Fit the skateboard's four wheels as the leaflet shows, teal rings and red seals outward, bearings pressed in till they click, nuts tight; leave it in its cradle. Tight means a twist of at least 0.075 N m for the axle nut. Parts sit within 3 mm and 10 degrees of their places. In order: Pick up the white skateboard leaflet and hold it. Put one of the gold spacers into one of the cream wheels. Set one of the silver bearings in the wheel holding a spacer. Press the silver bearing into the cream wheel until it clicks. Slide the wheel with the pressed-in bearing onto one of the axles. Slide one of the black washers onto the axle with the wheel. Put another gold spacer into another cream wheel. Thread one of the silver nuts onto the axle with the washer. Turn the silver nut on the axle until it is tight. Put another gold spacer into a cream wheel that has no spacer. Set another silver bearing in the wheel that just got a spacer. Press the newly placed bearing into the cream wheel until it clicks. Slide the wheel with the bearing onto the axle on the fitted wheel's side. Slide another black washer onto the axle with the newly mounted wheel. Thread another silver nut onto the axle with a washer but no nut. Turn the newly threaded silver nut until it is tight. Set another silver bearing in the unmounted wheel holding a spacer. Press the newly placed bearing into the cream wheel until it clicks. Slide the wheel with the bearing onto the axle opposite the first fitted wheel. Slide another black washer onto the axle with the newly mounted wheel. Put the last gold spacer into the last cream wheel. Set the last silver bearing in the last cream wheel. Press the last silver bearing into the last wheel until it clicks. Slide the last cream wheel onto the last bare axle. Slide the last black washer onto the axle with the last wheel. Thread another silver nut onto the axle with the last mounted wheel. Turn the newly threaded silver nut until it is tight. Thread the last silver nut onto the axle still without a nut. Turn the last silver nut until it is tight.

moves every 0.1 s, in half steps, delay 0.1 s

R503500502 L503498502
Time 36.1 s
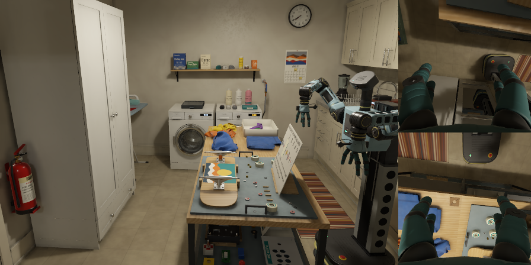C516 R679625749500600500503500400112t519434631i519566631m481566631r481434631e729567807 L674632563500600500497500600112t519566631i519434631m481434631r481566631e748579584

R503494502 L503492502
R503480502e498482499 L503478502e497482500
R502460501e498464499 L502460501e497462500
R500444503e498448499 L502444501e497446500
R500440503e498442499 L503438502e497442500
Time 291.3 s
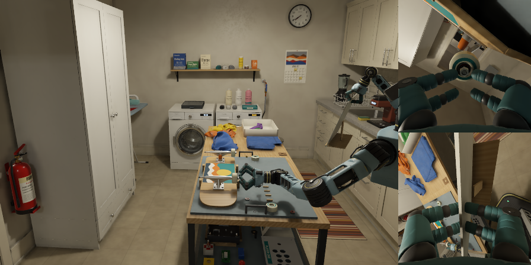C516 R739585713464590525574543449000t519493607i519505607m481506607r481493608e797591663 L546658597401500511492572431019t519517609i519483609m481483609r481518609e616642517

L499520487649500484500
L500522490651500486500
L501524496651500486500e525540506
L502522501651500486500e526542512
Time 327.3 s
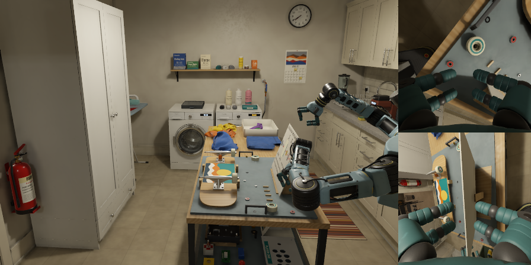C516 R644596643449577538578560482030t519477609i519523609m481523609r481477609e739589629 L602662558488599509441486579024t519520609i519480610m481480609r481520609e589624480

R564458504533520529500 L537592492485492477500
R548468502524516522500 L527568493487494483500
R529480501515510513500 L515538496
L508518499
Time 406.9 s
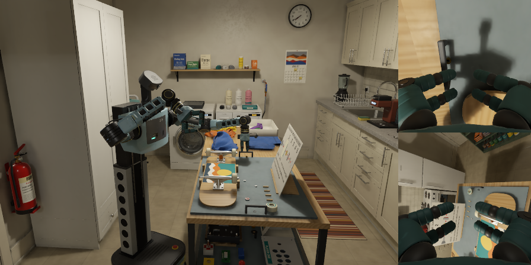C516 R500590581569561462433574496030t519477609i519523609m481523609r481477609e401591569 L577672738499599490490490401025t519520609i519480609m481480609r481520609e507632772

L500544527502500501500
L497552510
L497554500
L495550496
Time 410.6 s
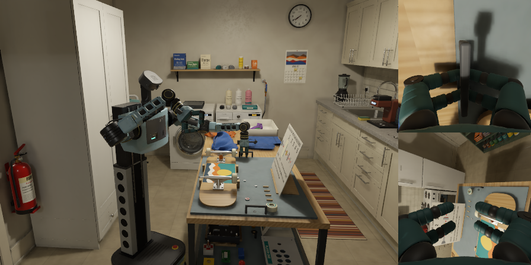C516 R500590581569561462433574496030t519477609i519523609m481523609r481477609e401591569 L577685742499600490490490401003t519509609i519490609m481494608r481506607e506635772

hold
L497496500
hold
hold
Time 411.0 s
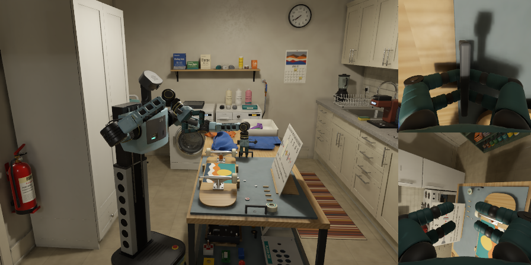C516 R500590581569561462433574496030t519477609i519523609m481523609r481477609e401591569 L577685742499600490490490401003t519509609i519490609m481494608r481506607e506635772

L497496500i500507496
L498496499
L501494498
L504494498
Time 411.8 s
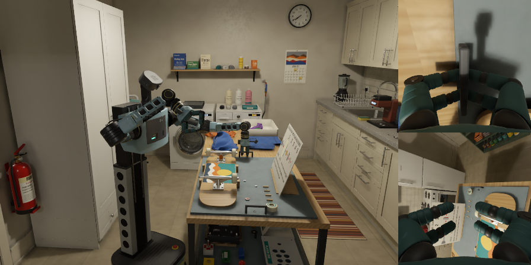C516 R500590581569561462433574496030t519477609i519523609m481523609r481477609e401591569 L579684741499599489490489401003t519509609i519490610m481494608r481506607e507635771

L499498484487500501500
L497500483487500501500m500501499r500499499
L496500485
L497502490494500501500
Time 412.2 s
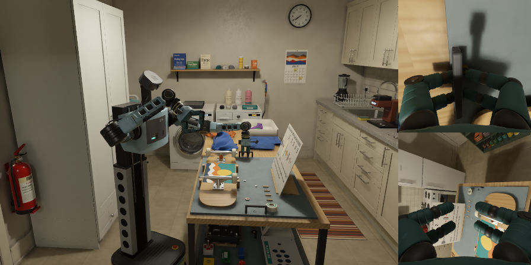C516 R500590581569561462433574496030t519477609i519523609m481523609r481477609e401591569 L579684739498598483490483402003t519509609i519490609m481493608r481507608e507635770

hold
L497500498
hold
hold
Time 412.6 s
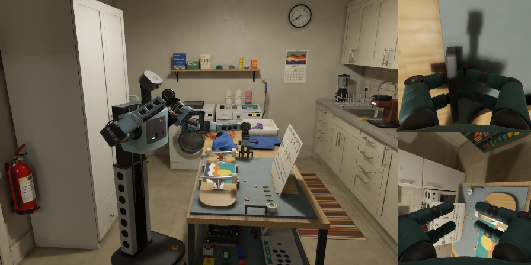C516 R500590581569561462433574496030t519477609i519523609m481523609r481477609e401591569 L579684738498598480490480402003t519509610i519490609m481493608r481507608e507636770

hold
hold
hold
hold
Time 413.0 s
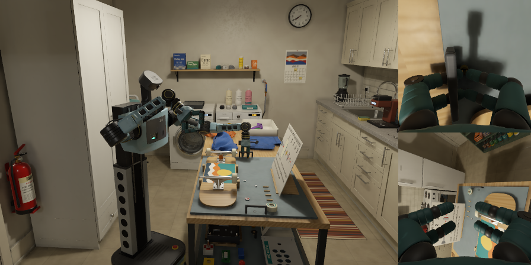C516 R500590581569561462433574496030t519477609i519523609m481523609r481477609e401591569 L579684737498598480491480402003t519509610i519490609m481493608r481507608e507636770

hold
hold
hold
Lt500499499i500502499r500499500
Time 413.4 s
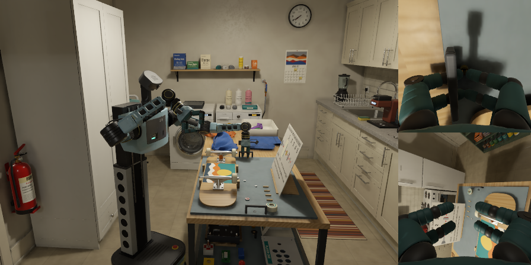C516 R500590581569561462433574496030t519477609i519523609m481523609r481477609e401591569 L579684737498598480491480402003t519509610i519490609m481493608r481507608e507636770

Lt500499500i500501500m500501500r500499500
Lt500502500i500498500m500498500r500502500
Lt500504500i500496500m500496500r500504500
Lt500509500i500491500m500491500r500509500
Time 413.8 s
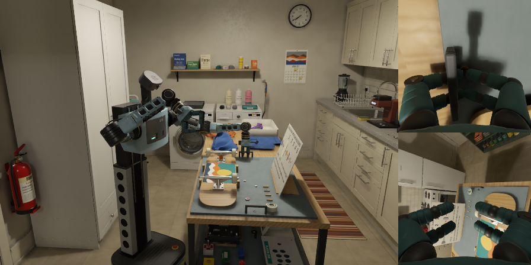C516 R500590581569561462433574496030t519477609i519523609m481523609r481477609e401591569 L579684737498598480491480402005t519510610i519489609m481492608r481507608e507636770

Lt500510500i500491500m500489501r500511501
Lm500490501r500510501
Lt500503499
Lm500497500
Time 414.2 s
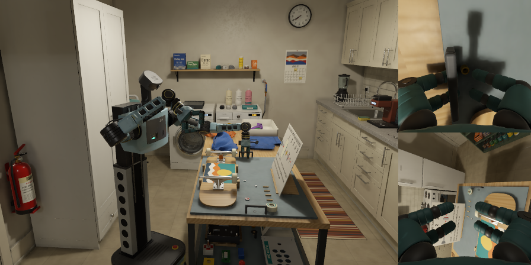C516 R500590581569561462433574496030t519477609i519523609m481523609r481477609e401591569 L579684737498598480491480402023t519520610i519481609m481482609r481518609e507636770

hold
hold
hold
hold
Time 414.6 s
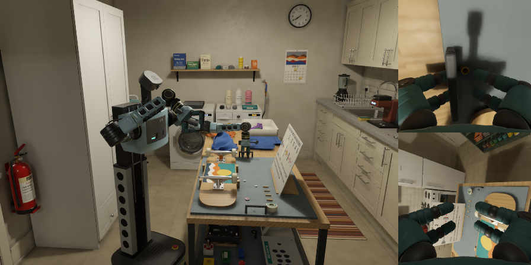C516 R500590581569561462433574496030t519477609i519523609m481523609r481477609e401591569 L579684737498598480491480402024t519520609i519480609m481480609r481520609e507636770

L499494502501500498500
L499492504503500500500
L499488509506500499500
L497486510507500500500
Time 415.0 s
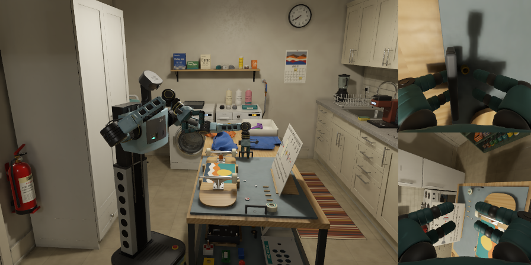C516 R500590581569561462433574496030t519477609i519523609m481523609r481477609e401591569 L579684738498598481490481402024t519520609i519480609m481480609r481520609e507635770

L498484513508500499500
L498482516508500499500
L498480516511500498500
L498478516513500499500
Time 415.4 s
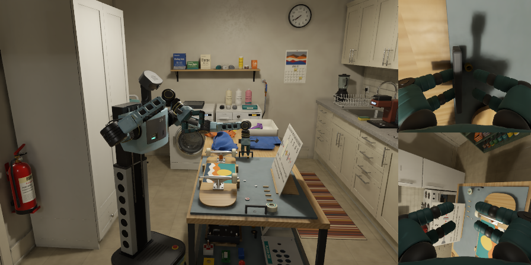C516 R500590581569561462433574496030t519477609i519523609m481523609r481477609e401591569 L580681740498599486490486402024t519520609i519480609m481480609r481520609e507634771

L499474512511500498500
L499470509510500500500
L498464503508500499500
L499460502507504500500
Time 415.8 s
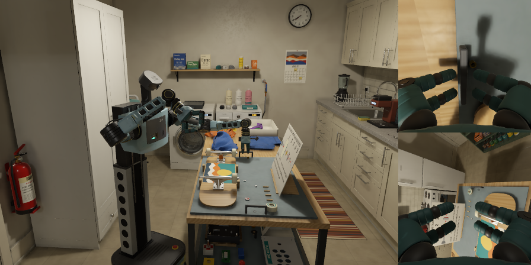C516 R500590581569561462433574496030t519477609i519523609m481523609r481477609e401591569 L580678742499600491490491401024t519520609i519480609m481480609r481520609e508633771

L500460500506512499500
L500466500504528498500
L501478498504550498500
L506488499502572497500
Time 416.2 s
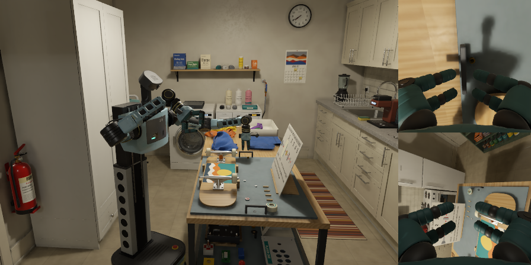C516 R500590581569561462433574496030t519477609i519523609m481523609r481477609e401591569 L580671742499600495481495402024t519520609i519480609m481480609r481520609e509630770

L508494499501590498500
L508496499501600498500
L508496499502604497500
L507496500502604497500e510482493
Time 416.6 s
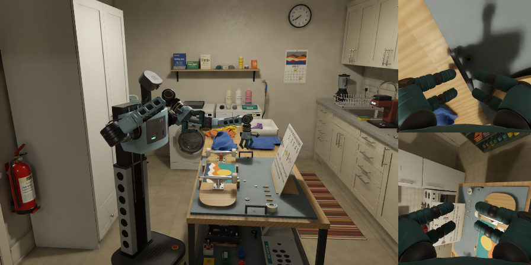C516 R500590581569561462433574496030t519477609i519523609m481523609r481477609e401591569 L582670742498600497437496423024t519520609i519480609m481480609r481520609e511628768

L507496500502604497500
L507496500502602497500
L507498500502596497500
L506498499502584497500
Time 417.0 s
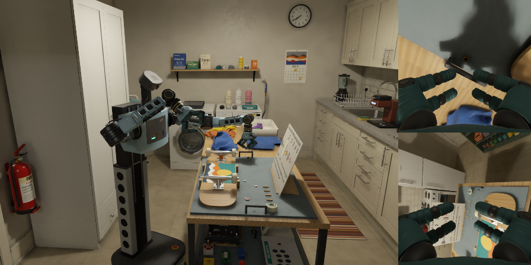C516 R500590581569561462433574496030t519477609i519523609m481523609r481477609e401591569 L583670742499600499404498471024t519520609i519480609m481480609r481520609e512626767

L504498498501566498500
L503496500501546498500
L500498500501526498500
hold
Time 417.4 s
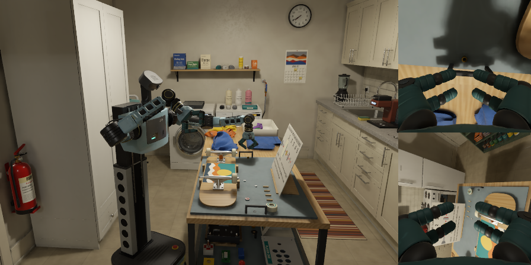C516 R500590581569561462433574496030t519477609i519523609m481523609r481477609e401591569 L584670742500600500400500507024t519520609i519480609m481480609r481520609e513625767

hold
L497498500
hold
Lt500497500i500504500m500504500r500496500
L498510499t500499500i500503499m500502499r500497499
L498522499t500498500i500503500m500502500r500497500
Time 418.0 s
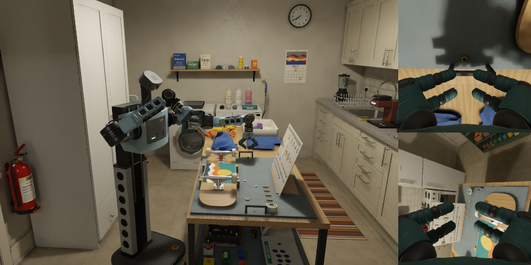C516 R500590581569561462433574496030t519477609i519523609m481523609r481477609e401591569 L585670742500600500400500510023t519519609i519480609m481481609r481520609e512625767

L498536499i500502499m500502499r500498499
L497544500t500498500i500502500m500502500r500498500
L497546500i500502499m500502499r500498499
L496548499t500498500i500501500m500501500r500499500
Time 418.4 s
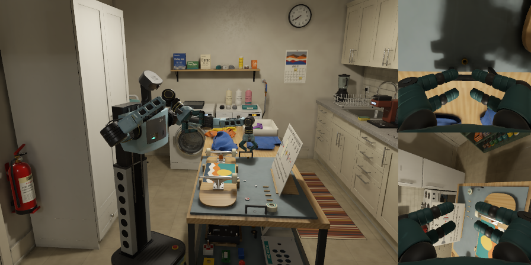C516 R500590581569561462433574496030t519477609i519523609m481523609r481477609e401591569 L585676742500600500400500510017t519517609i519484609m481484609r481516609e512628766

L496544499i500502499m500502499r500498499
L496540499i500500501m500500501r500500501
L497528500
hold
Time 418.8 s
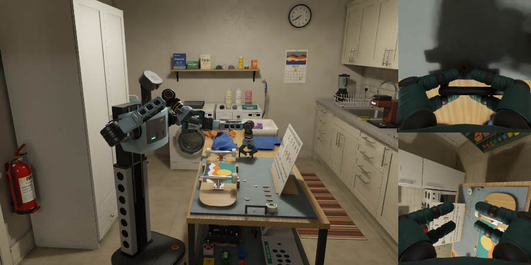C516 R500590581569561462433574496030t519477609i519523609m481523609r481477609e401591569 L584683742500600500400500510015t519515609i519485608m481485608r481515608e512630766

hold
hold
hold
L497498500497500500500t500495501i500505500m500505500r500495500
L498500499
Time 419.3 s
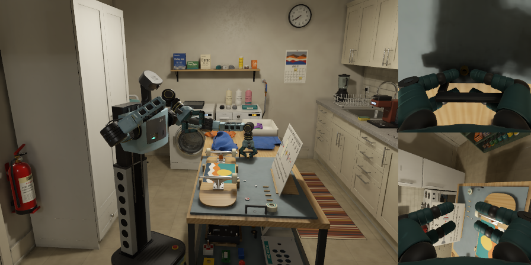C516 R500590581569561462433574496030t519477609i519523609m481523609r481477609e401591569 L585685742500600500400500510015t519515609i519484609m481484609r481516609e511630766

Lt500495500i500505500m500505500r500495500
Lt500495500i500505500m500505500r500495500
L497498500t500500499i500500499m500505500r500495500
Lm500505500r500495500
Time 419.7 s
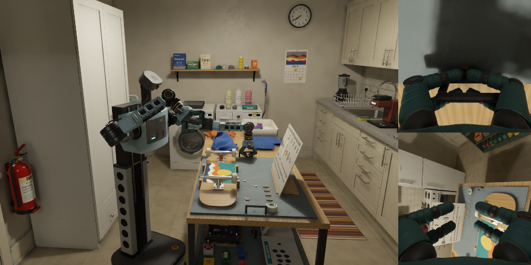C516 R499590581569561462433574496030t519477609i519523609m481523609r481477609e401591569 L585685742500600499400500510004t519509609i519489610m481491609r481509609e511630766

Lt500499500i500501500
Lt500497499i500504498m500502498r500498498
Lt500496499i500505498m500502497r500497497
Lt500496498i500505497m500503496r500497496
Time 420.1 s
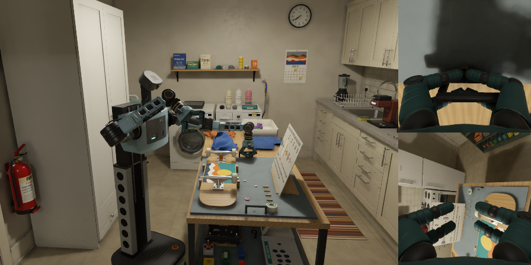C516 R500590581569561462433574496030t519477609i519523609m481523609r481477609e401591569 L585685742500600499400500510004t519509609i519490609m481493609r481506609e511630766

Li500506497r500497497
L497498500i500507496m500504497r500496497
Lt500495497r500496497
hold
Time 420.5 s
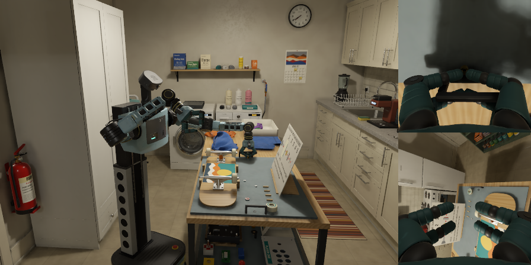C516 R500590581569561462433574496030t519477609i519523609m481523609r481477609e401591569 L585685742500600499400500510003t519509609i519490609m481494608r481506608e511630766

L497496500t500494496i500508494m500505496r500495496
hold
hold
L498492499
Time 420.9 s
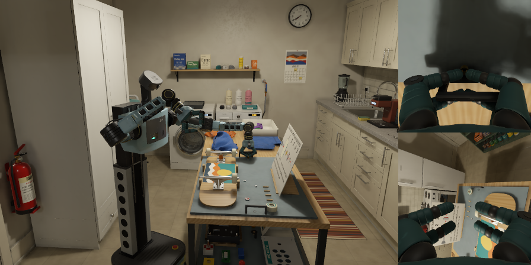C516 R500590581569561462433574496030t519477609i519523609m481523609r481477609e401591569 L584684742500600499400500510003t519509609i519490609m481494607r481506607e511630766

L497476500
L498454499
L495422496500500497500
L491396486496500495500
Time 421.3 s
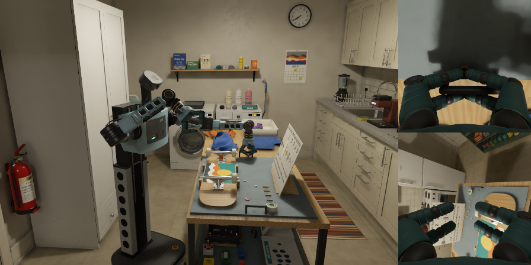C516 R500590581569561462433574496030t519477609i519523609m481523609r481477609e401591569 L585680742500600499400500510003t519509609i519490609m481494607r481506607e512629766

L480380466492498487500
L467374444487496481500e488474538
L458376425483494473500
L452378416479494470500
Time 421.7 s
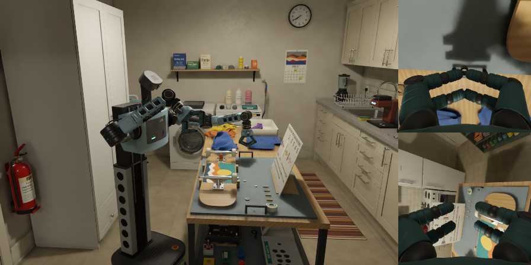C516 R500590581569561462433574496030t519477609i519523609m481523609r481477609e401591569 L581659734510599494401511508003t519509609i519490609m481494607r481506607e510624773

L451380410478494469500
L449382409476494468500
L449382409476494468500
L449382409476494468500
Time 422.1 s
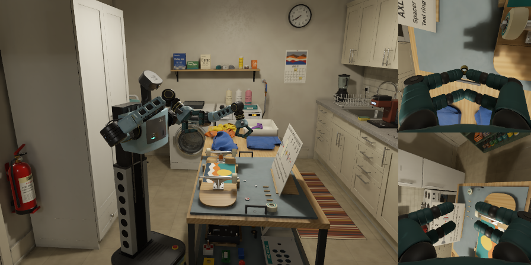C516 R500590581569561462433574496030t519477609i519523609m481523609r481477609e402591569 L574639720529594483404530502003t519509609i519490609m481494607r481506607e508622776

L451382408476494468500
L452382409476494468500
L452384409476494468500
L452384409476494468500
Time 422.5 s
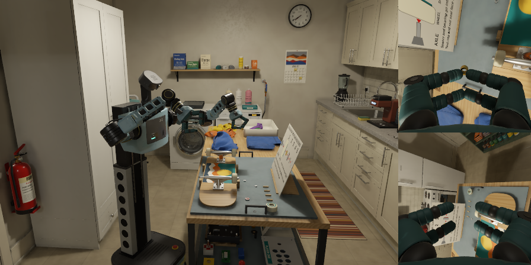C516 R500590581569561462433574496030t519477609i519523609m481523609r481477609e402591569 L567620705546585473412546493003t519509609i519490609m481494607r481506607e511621772

L452384409476494468500
L451384410478494469500
L455392416479494470500e529458442
L459402426481494472500e523450455
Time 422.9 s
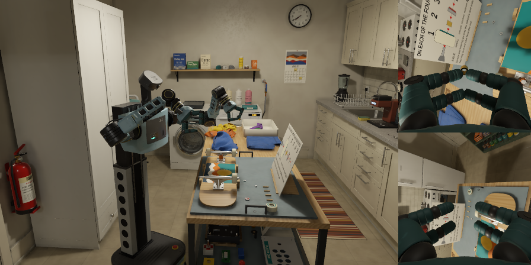C516 R500590580569561462433574496030t519477609i519523609m481523609r481477609e402591569 L560603692559573466420558485003t519509609i519490609m481494607r481506607e515618764

L468422442485496477500
L476442458487498483500
L485466477
L493484490
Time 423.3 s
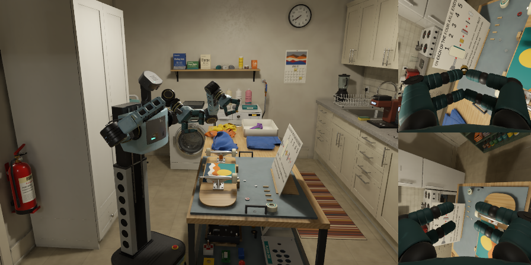C516 R499590580569561462433574496030t519477609i519523609m481523609r481477609e402591569 L555590682569562462428566477003t519509609i519490609m481494607r481506607e519611756

hold
L497498500
hold
hold
Li500509493r500495496
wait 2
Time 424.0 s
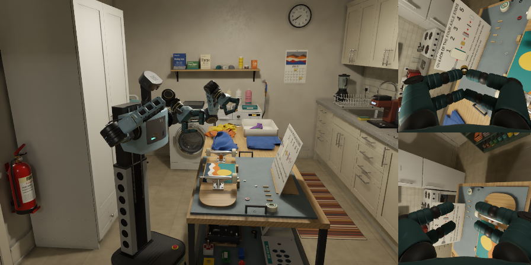C516 R500590580569561462433574496030t519477609i519523609m481523609r481477609e402591569 L555590681569561462428566477003t519509609i519490609m481494607r481505607e519610756

L498500503
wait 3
B500499501
B503493504
B508481511
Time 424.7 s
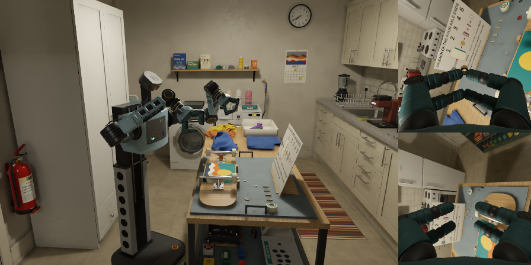C516 R500590581569561462433574495030t519477609i519523609m481523609r481477609e402591568 L555590682569561462429566477003t519509609i519490609m481494607r481505607e519611755

B515467520
B520456527
L498498486 B524448532
B526444534
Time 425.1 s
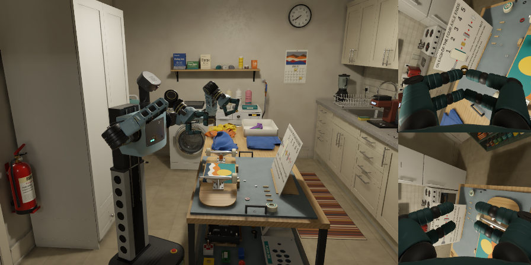C516 R507590568572561467433574491030t519477609i519523609m481523609r481477609e410591550 L555590673571562467430566472003t519509609i519490609m481494607r481505607e513611744

B527444535
B524448532
B520455528
B515466521
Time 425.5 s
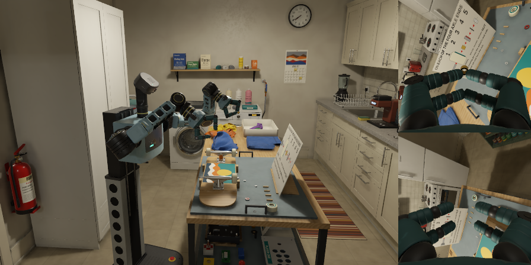C516 R517590554575561474434574485030t519477609i519523609m481523609r481477609e422591527 L555590662574562474433566466003t519509609i519490609m481494607r481505607e507611731

B510479513
B504490505
B502489506
B504479513
